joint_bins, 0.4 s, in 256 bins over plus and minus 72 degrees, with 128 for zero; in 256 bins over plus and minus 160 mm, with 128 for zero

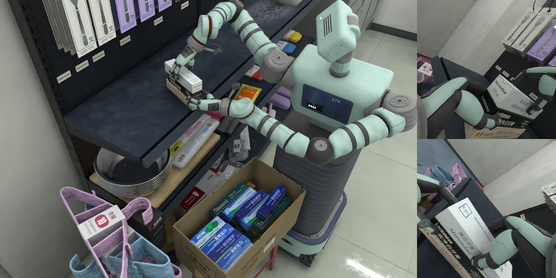R joints 95 135 -59 127 118 -91 61, 378 -485 1055, -7 -22 -97, 95 -30 0, 40, tips 12 11 105, 18 63 105, 3 64 105. L joints 97 -8 -65 72 9 -30 165, 398 -410 1011, -32 -95 -5, -95 32 0, 38, tips 13 -13 105, 18 -63 105, 3 -64 105. Torso joints 141. Camera 1202 243 1792, -58 -42 -70, -60 80 1

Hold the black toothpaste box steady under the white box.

128 128 127 128 128 129 127 145 127 114 129 128 137 129 128 134 129 128 128 128 128 128 128 128 75 128 128 128 128 128 128 128 128 128 128
